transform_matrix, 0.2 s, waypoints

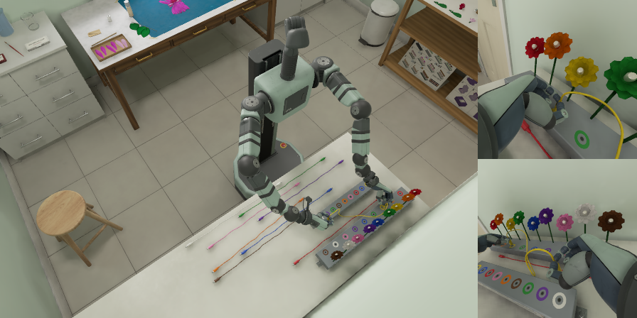R 628 -179 104, 1 86 -51, 100 0 1, 0, tips 14 30 90, 16 44 92, 5 37 55, -9 35 49. L 732 89 67, 73 -47 -50, -50 -86 8, 0, tips 14 -31 91, 16 -45 93, 6 -37 56, -8 -35 50. Base. Camera 851 -800 1570, -43 27 -86, 58 82 -3
right matrix: -0.009 1.000 0.008 0.628 0.508 -0.002 0.861 -0.179 0.861 0.012 -0.508 0.104; gripper: 0.000; thumb: 0.014 0.030 0.090; index: 0.016 0.044 0.092; middle: 0.005 0.037 0.055; ring: -0.009 0.035 0.049
left matrix: 0.468 -0.498 0.730 0.732 -0.192 -0.864 -0.466 0.089 0.863 0.078 -0.500 0.067; gripper: 0.000; thumb: 0.014 -0.031 0.091; index: 0.016 -0.045 0.093; middle: 0.006 -0.037 0.056; ring: -0.008 -0.035 0.050
base: 0.000 0.000 0.000

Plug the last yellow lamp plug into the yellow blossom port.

right thumb: 0.015 0.034 0.089; index: 0.016 0.040 0.090; middle: 0.005 0.037 0.056; ring: -0.009 0.035 0.048
left matrix: 0.469 -0.498 0.729 0.732 -0.193 -0.864 -0.466 0.090 0.862 0.078 -0.501 0.064; thumb: 0.015 -0.036 0.089; index: 0.016 -0.041 0.090
